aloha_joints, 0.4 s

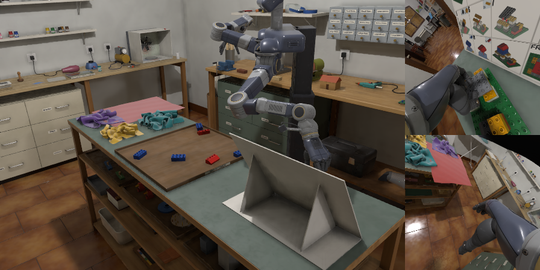R joints 16 112 76 100 -79 -115 -110, 302 -496 312, 0 0 -100, 100 0 0, 96, tips 15 -12 123, 21 106 124, 4 106 125, -13 107 122, -28 104 102. L joints 66 66 80 77 -46 -61 -32, -62 741 67, 0 0 -100, 38 -92 0, 8, tips 18 -31 110, 17 -65 112, 7 -43 74, -9 -40 66, -22 -39 59. Torso joints 612. Base. Camera 172 1853 707, 14 -91 -39, -99 -13 -5
[1.160, 1.154, 1.395, 1.342, -0.797, -1.073, -0.558, 0.08, 0.018, -0.031, 0.110, 0.017, -0.065, 0.112, 0.007, -0.043, 0.074, -0.009, -0.040, 0.066, -0.022, -0.039, 0.059, 0.276, 1.953, 1.326, 1.752, -1.385, -2.014, -1.920, 1.00, 0.015, -0.012, 0.123, 0.021, 0.106, 0.124, 0.004, 0.106, 0.125, -0.013, 0.107, 0.122, -0.028, 0.104, 0.102, 0.612, 0.000, 0.000, 0.000]

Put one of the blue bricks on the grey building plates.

[1.159, 1.202, 1.380, 1.364, -0.839, -1.112, -0.563, 0.03, 0.017, -0.034, 0.107, 0.018, -0.060, 0.108, 0.006, -0.044, 0.074, -0.010, -0.040, 0.066, -0.021, -0.039, 0.059, 0.274, 1.951, 1.328, 1.755, -1.384, -2.012, -1.923, 1.00, 0.015, -0.012, 0.123, 0.021, 0.106, 0.124, 0.004, 0.106, 0.125, -0.013, 0.107, 0.122, -0.028, 0.104, 0.102, 0.614, 0.000, 0.000, 0.000]
